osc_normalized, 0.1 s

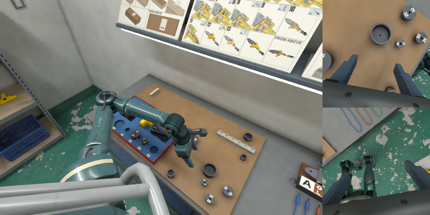R 382 -292 1159, 0 0 -100, 0 -100 0, 110. L 413 217 908, 29 -30 -91, -72 -69 0, 74. Base. Camera 152 -43 1561, 30 64 -71, 89 -46 -4

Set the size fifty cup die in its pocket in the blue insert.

[0.000, 0.000, 0.000, 0.000, 0.000, 0.000, -1.00, 0.085, -0.098, -0.013, 0.025, 0.019, 0.058, -0.34, 0.000, 0.000, 0.000]
